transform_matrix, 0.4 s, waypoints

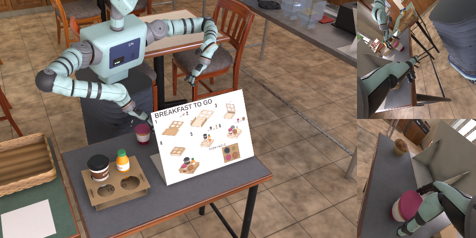R 490 -181 857, 0 0 -100, 87 49 0, 81, tips 13 -13 102, 17 88 104, 3 92 104. L 407 244 883, -1 10 -99, -14 98 10, 0, tips 54 -81 67, 19 -56 81, 4 -58 86. Base. Camera 1526 -914 1853, -59 54 -60, 67 74 1
right matrix: -0.493 0.870 -0.004 0.490 0.870 0.493 -0.002 -0.181 0.001 -0.005 -1.000 0.857; gripper: 0.081; thumb: 0.013 -0.013 0.102; index: 0.017 0.088 0.104; middle: 0.003 0.092 0.104
left matrix: -0.990 -0.138 -0.011 0.407 -0.139 0.985 0.104 0.244 -0.004 0.104 -0.995 0.883; gripper: 0.000; thumb: 0.054 -0.081 0.067; index: 0.019 -0.056 0.081; middle: 0.004 -0.058 0.086
base: 0.000 0.000 0.000

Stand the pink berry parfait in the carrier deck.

right matrix: -0.493 0.870 -0.004 0.490 0.870 0.493 -0.002 -0.181 0.000 -0.004 -1.000 0.857; gripper: 0.078; thumb: 0.013 -0.005 0.105; index: 0.017 0.079 0.105; middle: 0.003 0.083 0.105
left matrix: -0.990 -0.138 -0.010 0.407 -0.139 0.985 0.103 0.245 -0.004 0.103 -0.995 0.883; thumb: 0.054 -0.081 0.066; index: 0.019 -0.055 0.081
